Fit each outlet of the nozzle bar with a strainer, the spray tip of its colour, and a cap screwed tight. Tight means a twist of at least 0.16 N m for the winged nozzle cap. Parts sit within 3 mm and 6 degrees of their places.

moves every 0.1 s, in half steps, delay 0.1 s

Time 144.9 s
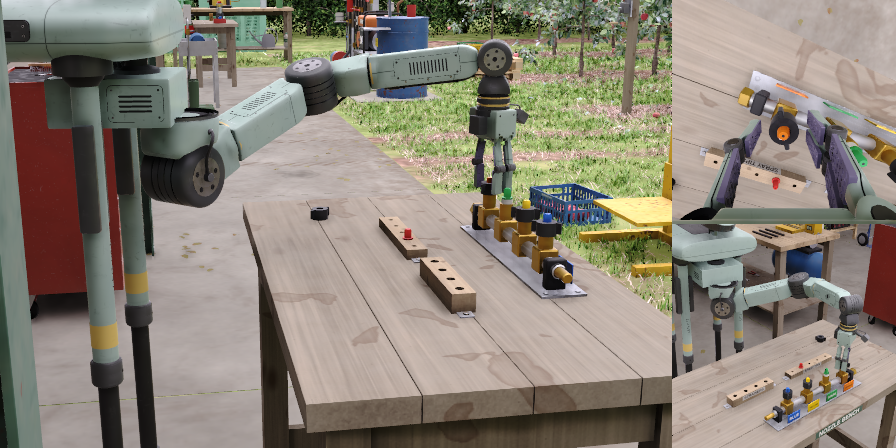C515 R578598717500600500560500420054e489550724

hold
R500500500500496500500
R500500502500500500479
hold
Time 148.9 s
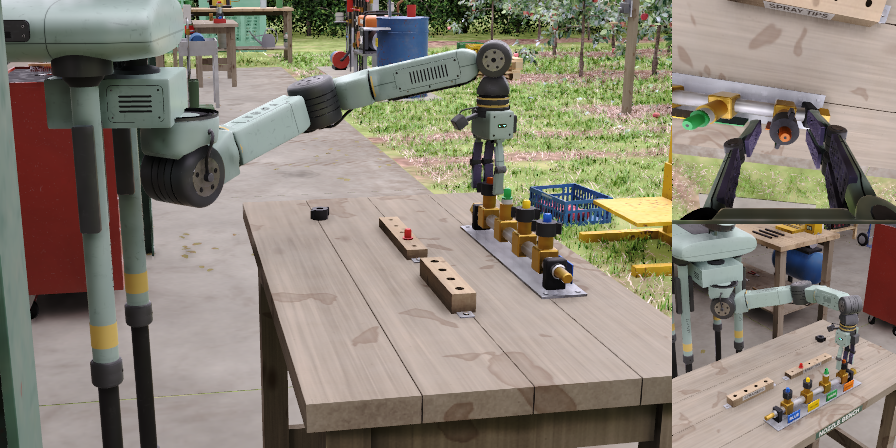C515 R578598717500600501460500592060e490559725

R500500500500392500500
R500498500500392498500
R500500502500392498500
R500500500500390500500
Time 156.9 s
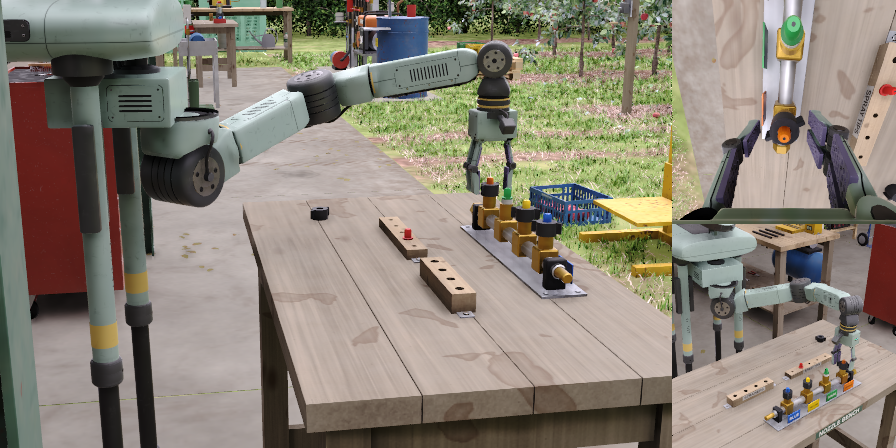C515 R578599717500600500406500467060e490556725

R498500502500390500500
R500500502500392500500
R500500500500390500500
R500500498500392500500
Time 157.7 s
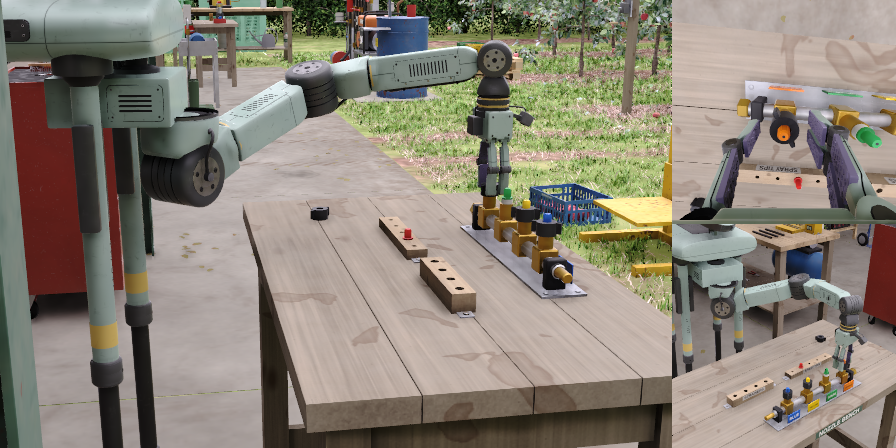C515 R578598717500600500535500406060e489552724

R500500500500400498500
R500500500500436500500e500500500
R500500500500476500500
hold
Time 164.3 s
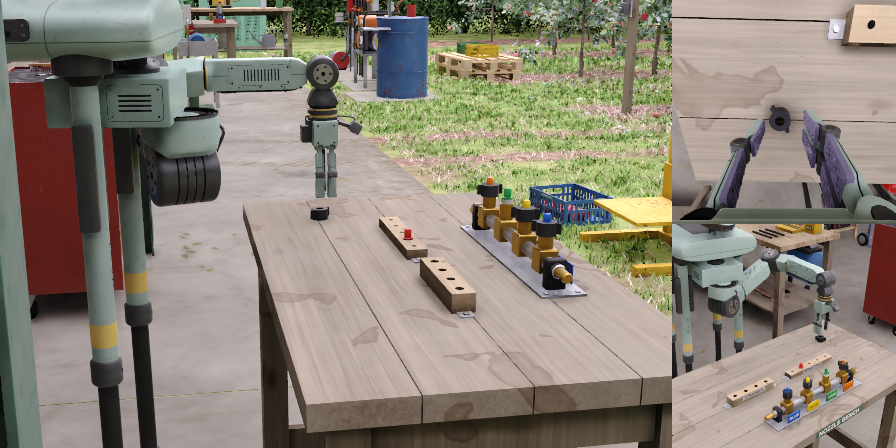C515 R493609756501600500524500403048e404551738

hold
R500500500500500500500
R502500500
hold
hold
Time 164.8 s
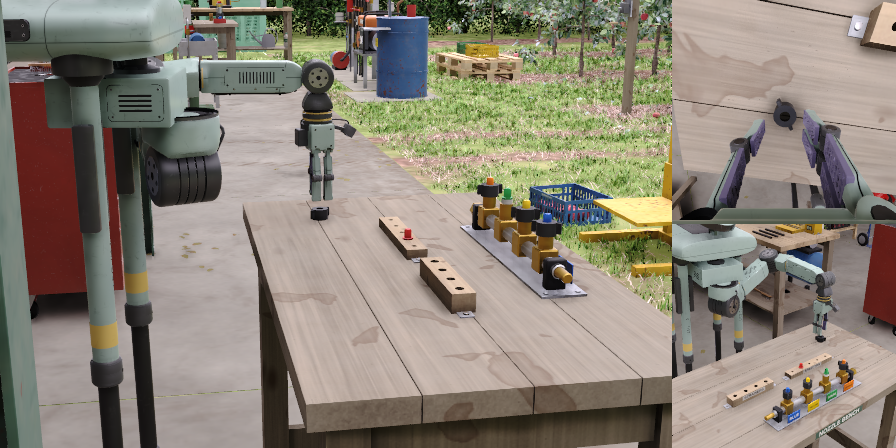C515 R491610757500600500532500405048e402551737

hold
R502512500500498500500
R504524501500494500500
R504536501500494500500
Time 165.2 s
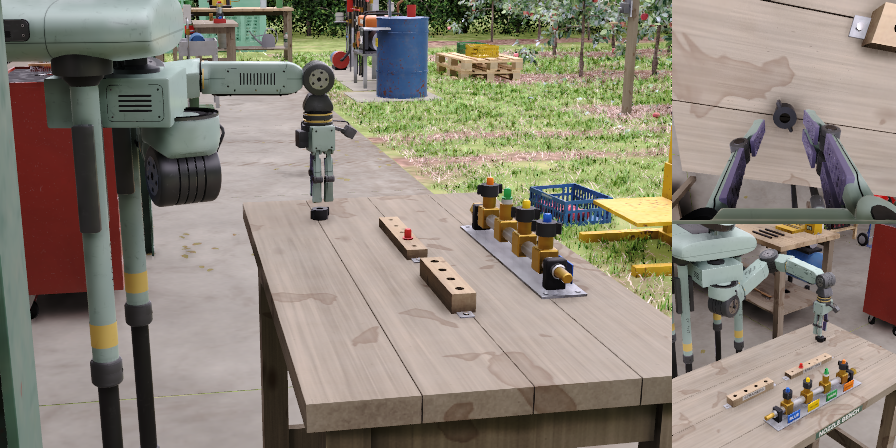C515 R491612757500600500532500405048e403551737

R504540499500494500500
R502534500
R502522500
R500512500
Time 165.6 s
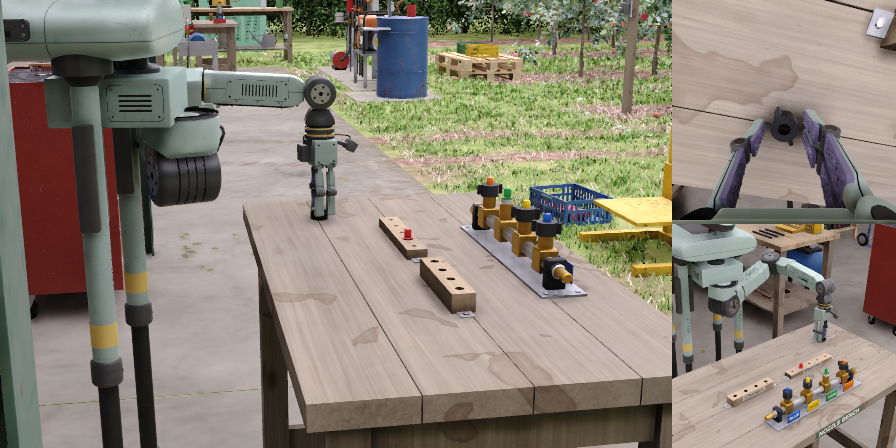C515 R492619757500600500536500407048e403554739

R500508500
hold
hold
R500500500500500500475
hold
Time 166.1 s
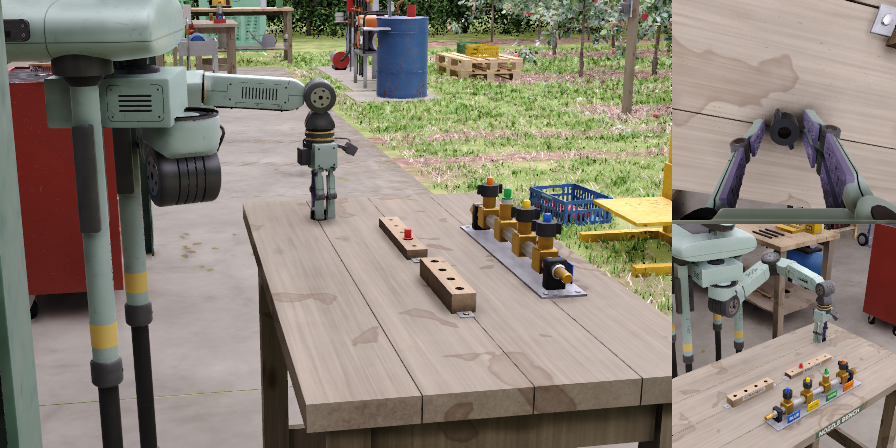C515 R492621757500600500536500407048e403555739

hold
hold
hold
hold
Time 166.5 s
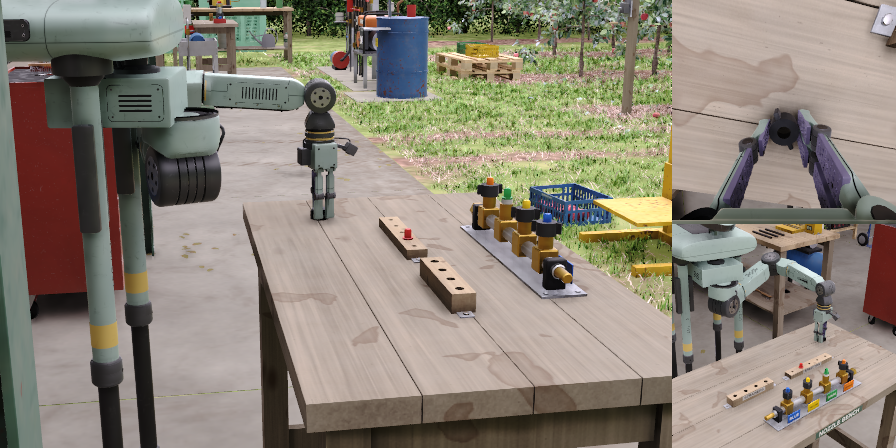C515 R492621757500600500536500407034e403555739

hold
hold
R500484500
R505470495500494500500
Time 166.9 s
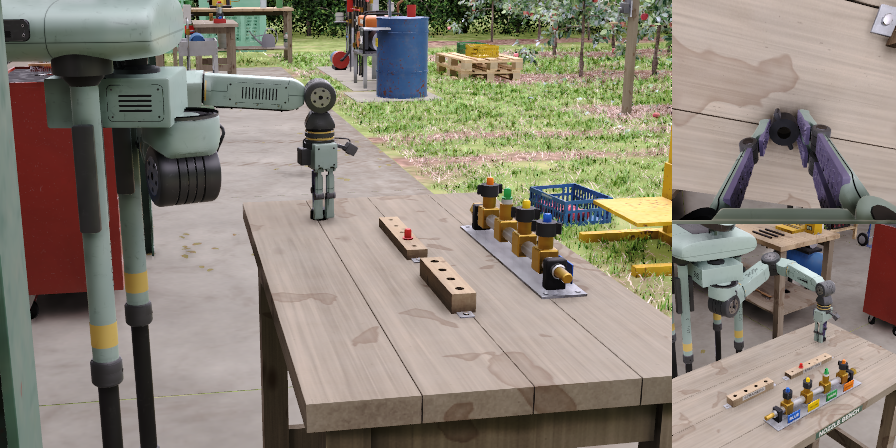C515 R492621757500600500536500407033e403555739

R524460482500480500500
R548458467500464500500e540486508
R566458454500452500500e557492514
R577460444498446500500e569484512
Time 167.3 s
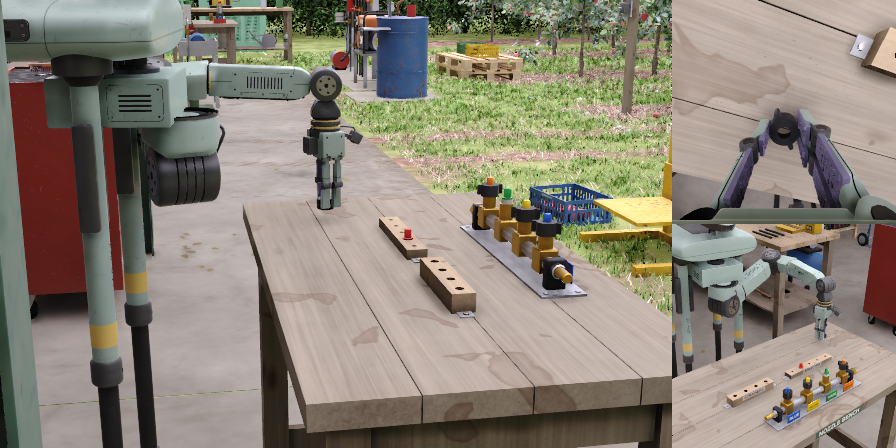C515 R497613753500600501548500412033e407551739

R584460439500442500500e579490515
R584462439500440500500e582488510
R582466441500442498500e582492506
R586464439500440498500e589492503
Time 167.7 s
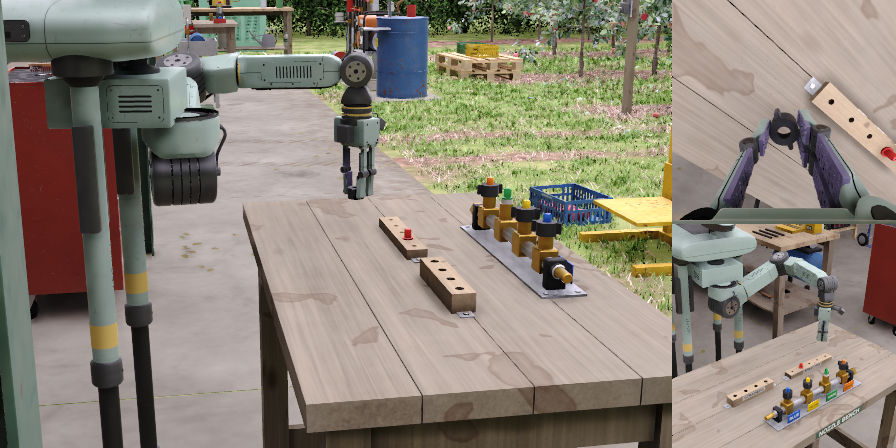C515 R513605741499600500579501439033e423549742

R584468439500442500500e588486495
R584468439500442500500e589486489
R586468437500442498500e593492486
R584470439500442498500e590486479
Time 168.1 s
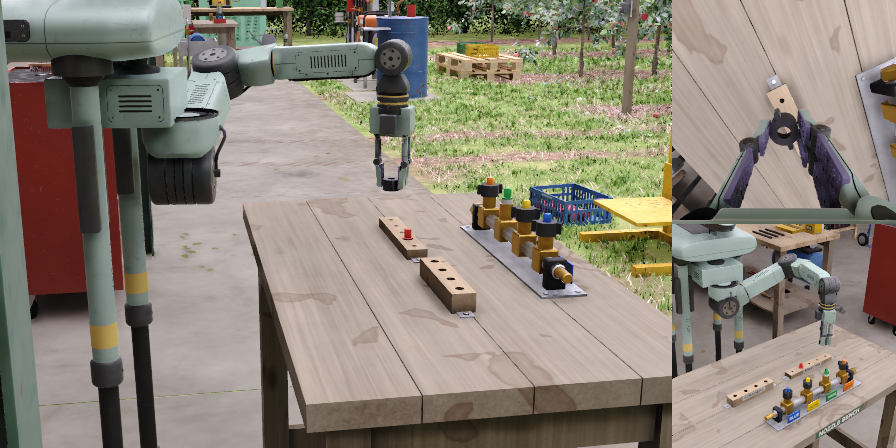C515 R531597728499600500597501477033e443546741

R584472441500442500500e591492474
R584474439500442500500e595500470
R588476436500442498500e591494462
R588476436502440498500e588482451
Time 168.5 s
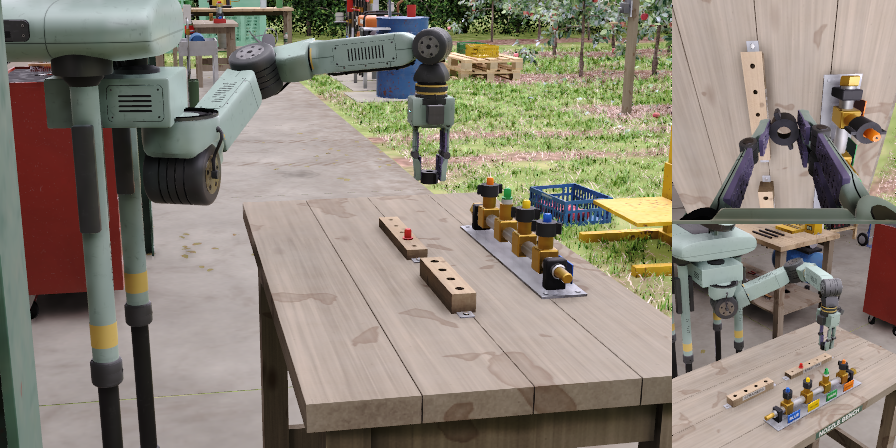C515 R549591716499600499598501519033e463545736

R586476439502442498500
R588480438500442498500
R586486439500442498500
R578492442502446498500
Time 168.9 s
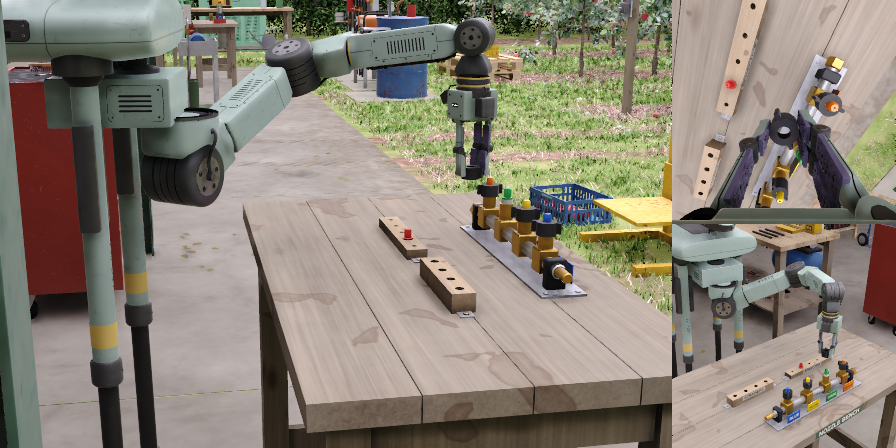C515 R568586702499600500581501558033e482541724

R560502457502458498500
R540512472500472498500
R519512491500486500500
hold
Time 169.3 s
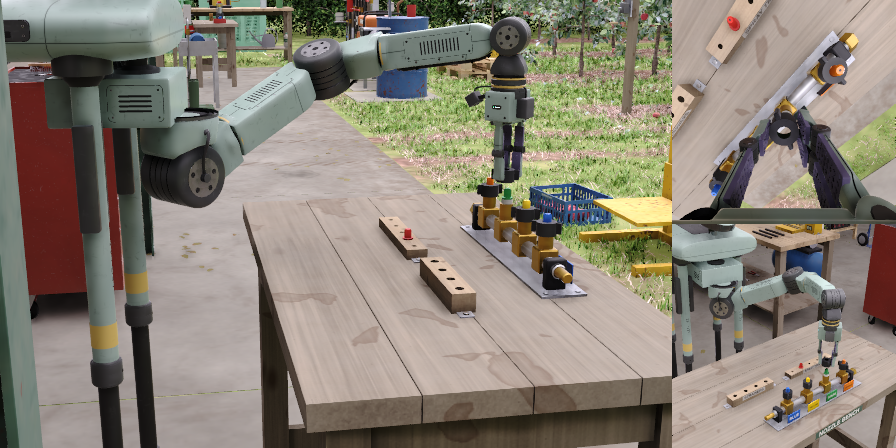C515 R581587692500600500559500580033e495541713

R500500500
R498500500500500498500
hold
hold
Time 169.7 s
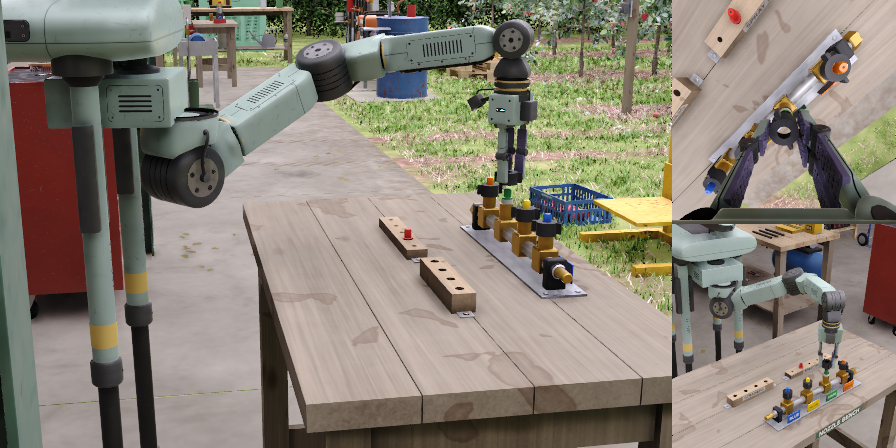C515 R582587692500600500558500582033e495542712

R502518500500498500500
R502536500500496500500
R502540502
R500532500
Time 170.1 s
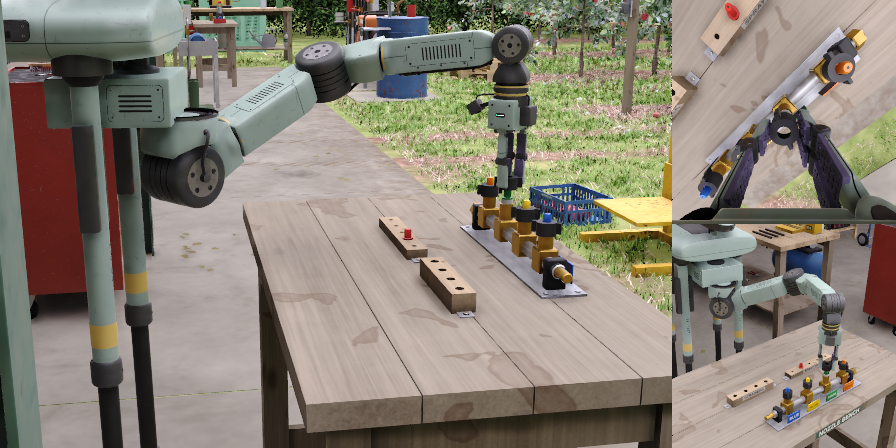C515 R582591692500600500556500583033e495543713

R500526500
R500522500
R500514502
hold
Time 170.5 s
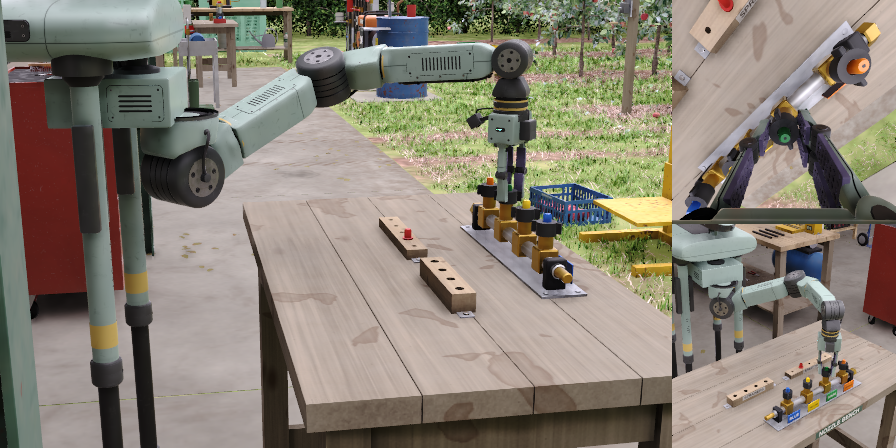C515 R582597692500600500556500583033e495545715

R498504502
hold
R498504502500506502500
R500504502500544502500
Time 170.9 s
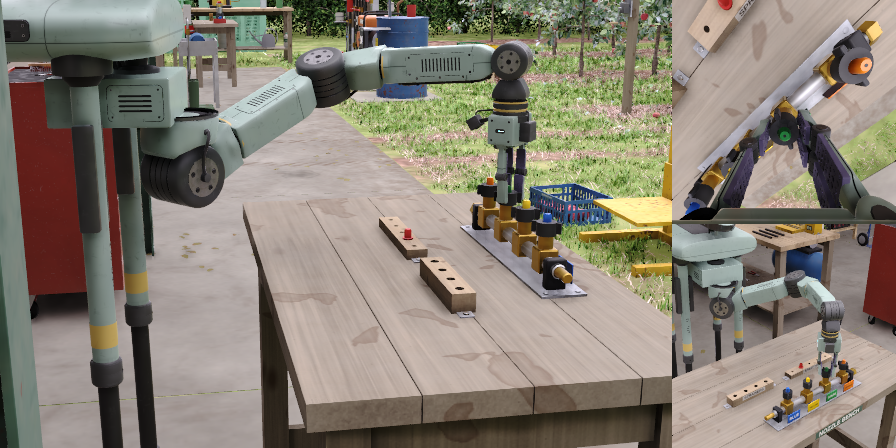C515 R582597692501600500556500583033e495545715

R500502498500586500500
R500502500500608500500
R500502500500614500500
R500502500500614500500
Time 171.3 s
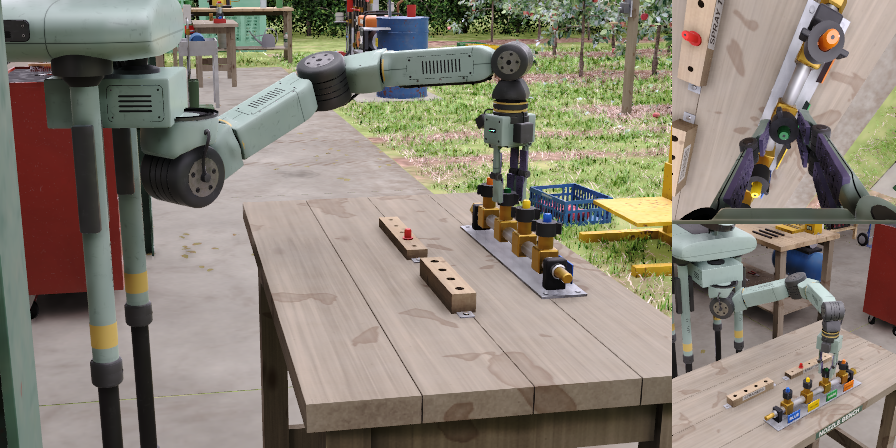C515 R582597693500600500589500546033e495548716

R500502500500612500500
R500502500500612500500
R500502500500614500500
R500502500500612500500
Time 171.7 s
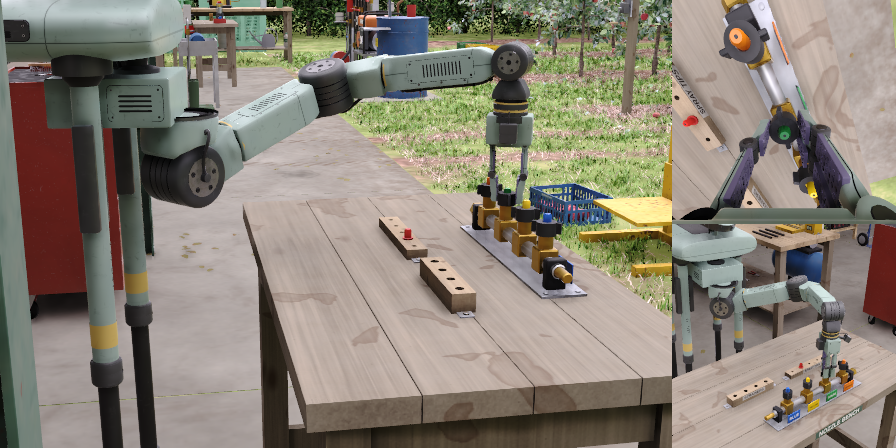C515 R582597693500600500594500467033e496551717

R500502500500612500500
R500502500500614500500
R500502500500614500500
R500502500500614500500
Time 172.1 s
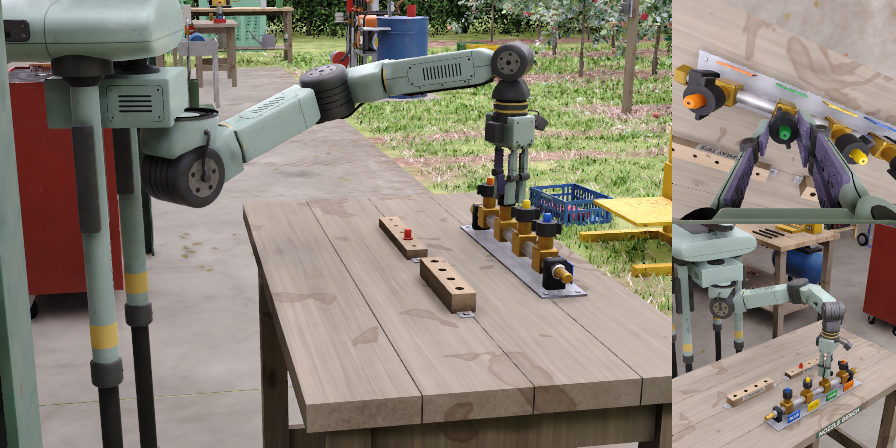C515 R582597693500600500542500409033e497553717

R502502500500610500500
R502502500500612500500
R502502500500610500500
R502502500500612500500
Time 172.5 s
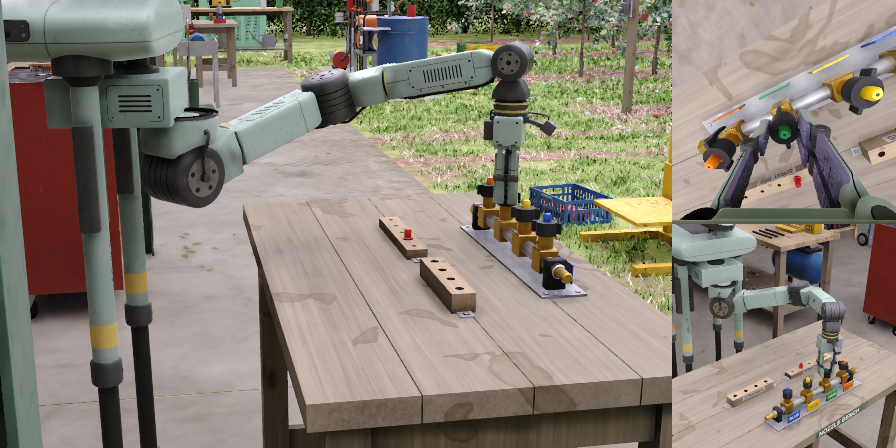C515 R582597693500600500463500407033e497556718

R502502500500612500500
R502502500500612500500
R502502500500610500500
R502502500500612500500
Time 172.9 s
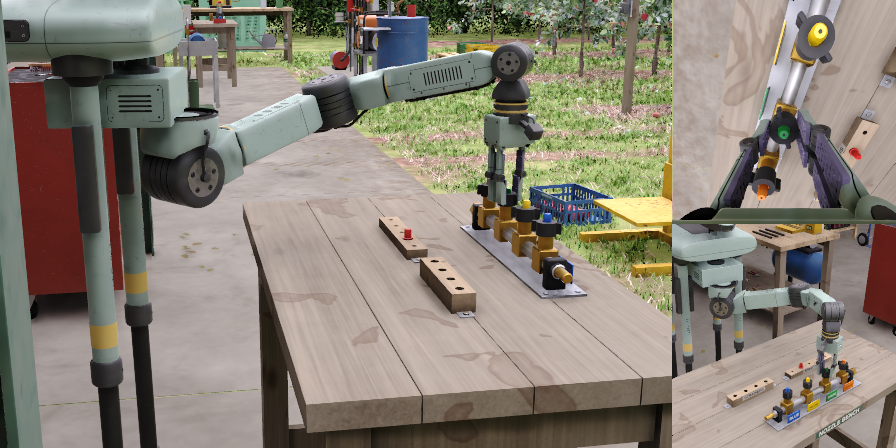C515 R582598693500600500407500463033e498557718

R502502500500612500500
R502502498500612500500e498492498
R502502498500612500500
R502502498500612500500
